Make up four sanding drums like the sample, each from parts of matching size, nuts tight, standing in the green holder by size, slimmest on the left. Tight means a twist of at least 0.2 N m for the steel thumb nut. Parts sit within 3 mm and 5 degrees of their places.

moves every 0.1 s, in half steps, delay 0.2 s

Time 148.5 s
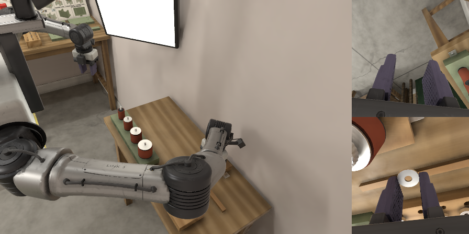C543 R541693391500600500543500410025e511619320 L407670499500600500597500477039e328624523

R430432551e494454525
R419452557
R411474562
R408490565
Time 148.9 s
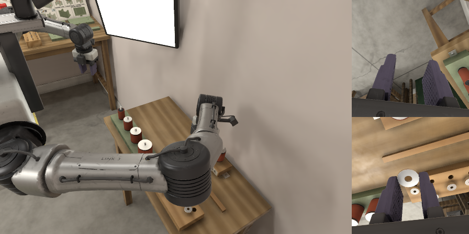C543 R530674399500600500543500410025e510608322 L407670499500600500597500477039e328624523

R408504565
R408512565e496490572
R408518565e493492578
R410518565e491496577
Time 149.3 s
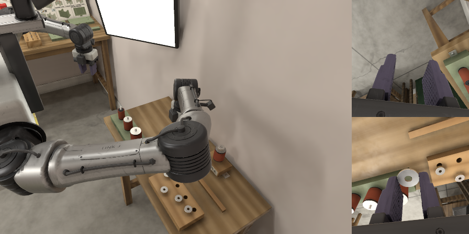C543 R511671413500600500543500410025e510605334 L407670499500600500597500477039e328624523

R408518565e488502581
R408518565e483502586
R408516565e477504589
R408516565e471506590
